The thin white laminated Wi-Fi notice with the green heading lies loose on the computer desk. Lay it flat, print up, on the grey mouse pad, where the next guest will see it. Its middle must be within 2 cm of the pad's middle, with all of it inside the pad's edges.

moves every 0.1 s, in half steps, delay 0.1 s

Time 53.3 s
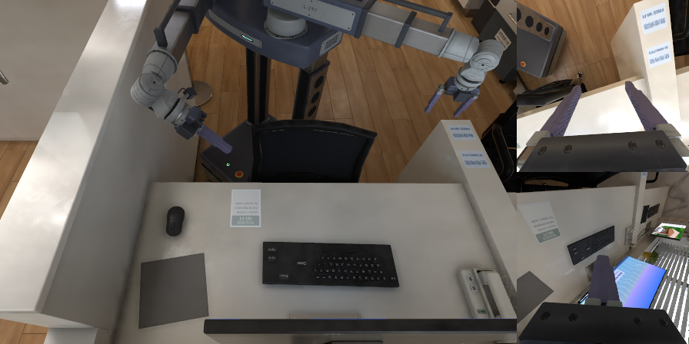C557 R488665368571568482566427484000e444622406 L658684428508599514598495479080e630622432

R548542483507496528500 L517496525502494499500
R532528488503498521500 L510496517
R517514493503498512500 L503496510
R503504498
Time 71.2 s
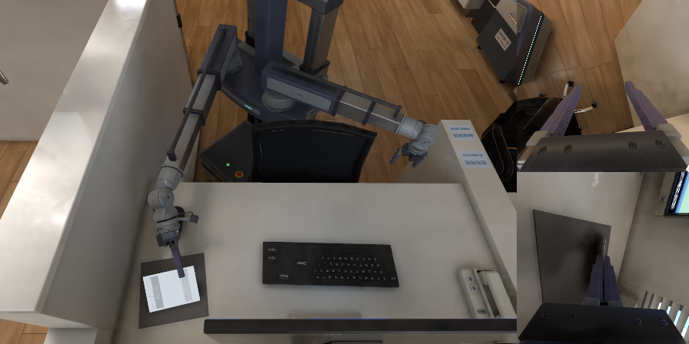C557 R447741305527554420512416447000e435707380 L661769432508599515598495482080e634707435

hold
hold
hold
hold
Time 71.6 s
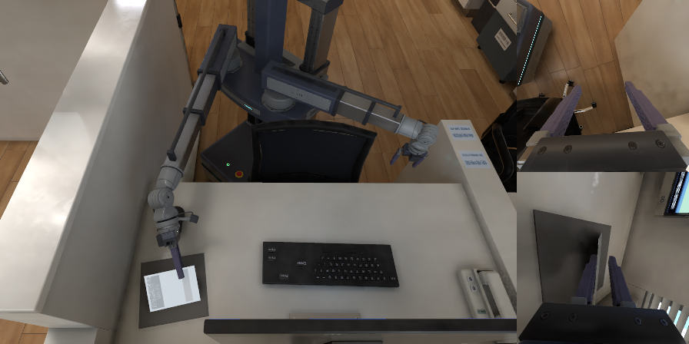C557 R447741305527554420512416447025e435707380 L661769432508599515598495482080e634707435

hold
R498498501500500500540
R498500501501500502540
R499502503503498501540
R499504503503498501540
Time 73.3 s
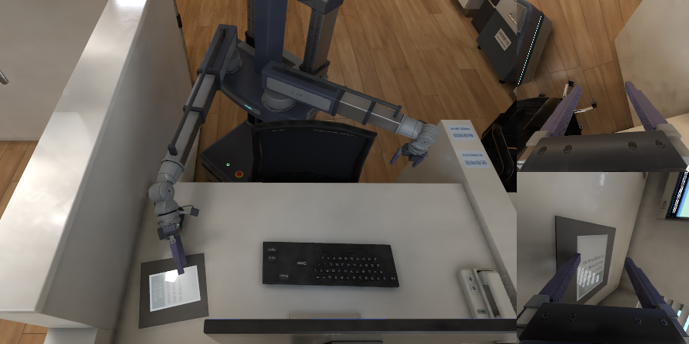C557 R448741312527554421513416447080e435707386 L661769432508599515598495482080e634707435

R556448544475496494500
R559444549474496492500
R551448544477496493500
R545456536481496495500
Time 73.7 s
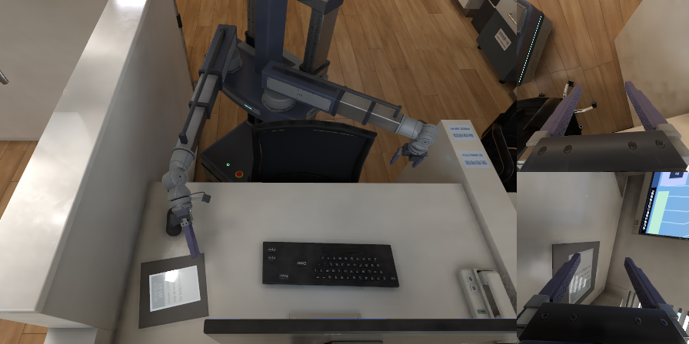C557 R459732320532539414511408462080e443707399 L661769432508599515598495482080e634707435

R528470523486498496500
R511486510
R502494503
hold
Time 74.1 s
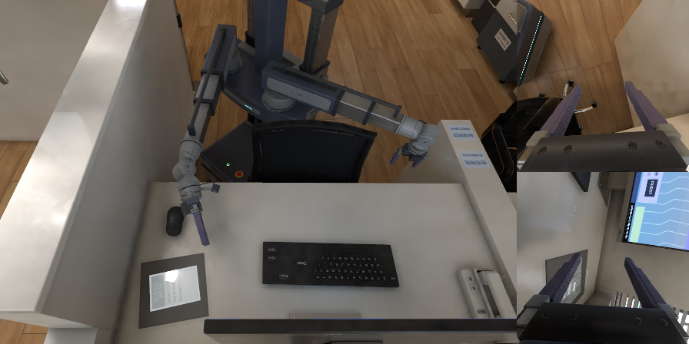C557 R466726325534530411509404472080e448707406 L661769432508599515598495482080e634707435

hold
hold
hold
R496498500
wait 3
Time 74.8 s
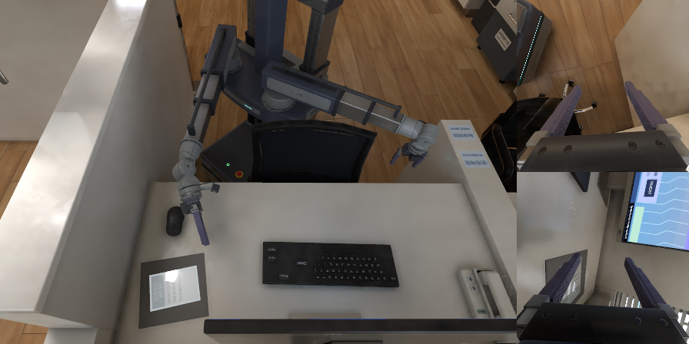C557 R466725325534529411509404472080e448707406 L661769432508599515598495482080e634707435

hold
hold
hold
hold
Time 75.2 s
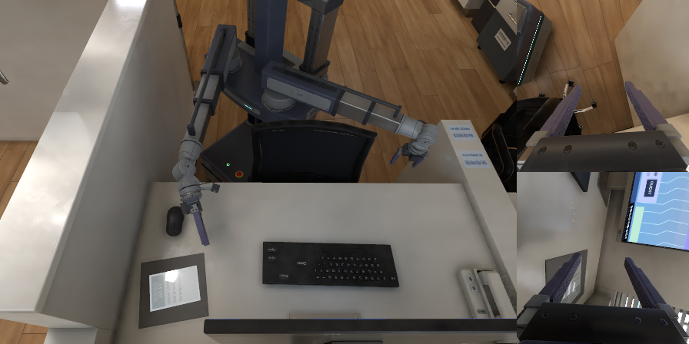C557 R466725325534529411509404472080e448707406 L661769432508599515598495482080e634707435

hold
hold
hold
hold
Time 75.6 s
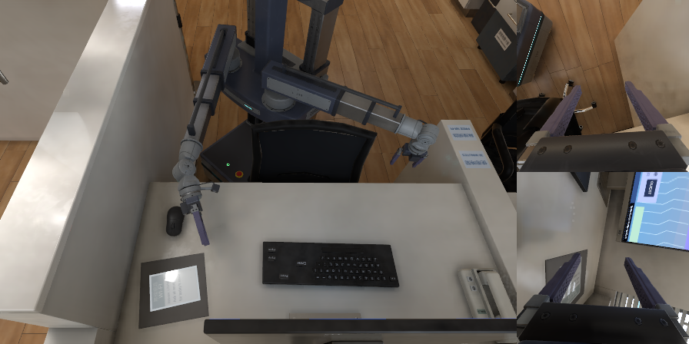C557 R466725325534529411509404472080e448707406 L661769432508599515598495482080e634707435

done
